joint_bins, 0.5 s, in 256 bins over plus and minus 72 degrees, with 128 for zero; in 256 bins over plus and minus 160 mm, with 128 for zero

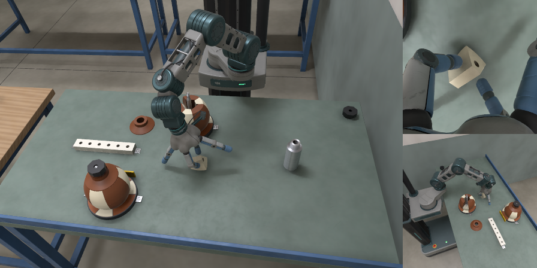R joints -33 63 40 85 -27 61 -13, 593 -35 899, -3 27 -96, 99 10 0, 39, tips 0 -29 157, 124 0 138, 0 29 158, -124 0 138. Torso joints 593. Base. Camera 1253 164 1785, -65 -17 -74, -16 98 -9

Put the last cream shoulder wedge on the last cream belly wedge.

128 128 129 128 129 127 127 51 128 130 128 128 128 128 128 127 127 128 128 128 128 128 128 128
